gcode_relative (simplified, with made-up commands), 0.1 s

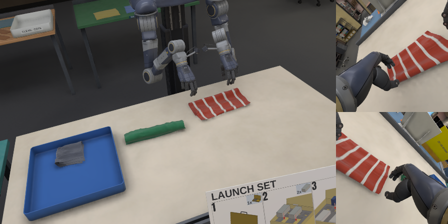R 427 -106 103, 0 0 -100, 100 5 0, 44, tips 15 18 125, 24 77 125, 6 77 126, -10 41 65, -21 39 59. L 418 108 103, 0 -1 -100, -100 -5 0, 44, tips 15 -17 124, 24 -76 125, 6 -77 125, -10 -40 66, -21 -39 60. Base. Camera 1593 -523 916, -77 19 -60, 31 95 -10

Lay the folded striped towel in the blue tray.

T1 G91 G1 X0.0 Y0.0 Z0.0 A0.0 B0.0 C0.0 S44.2
T2 G91 G1 X0.0 Y0.0 Z0.0 A0.0 B0.0 C0.0 S44.1
M100 (base) -1.0 10.4 0.0
